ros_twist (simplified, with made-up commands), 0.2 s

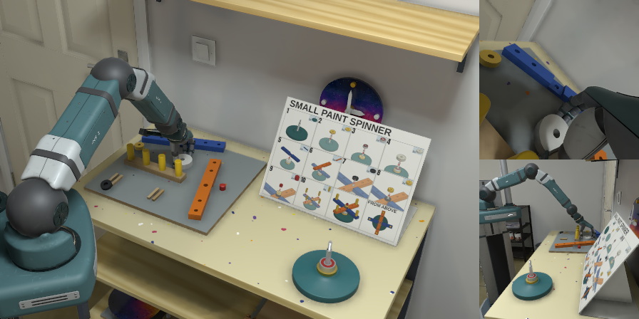R 448 562 29, 0 0 -100, 59 81 -1, 56, tips 15 10 125, 21 81 125, 4 81 126. Camera 171 -995 1135, 23 78 -57, 96 -27 2

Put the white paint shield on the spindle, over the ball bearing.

twist: {linear: {x: 0.000, y: 0.000, z: 0.000}, angular: {x: 0.00, y: 0.00, z: 0.00}}
gripper: {position: 0.041}
thumb: {thumb_x: 0.000, thumb_y: 0.013, thumb_z: -0.002}
index: {index_x: 0.000, index_y: 0.001, index_z: -0.002}
middle: {middle_x: 0.000, middle_y: 0.010, middle_z: 0.000}
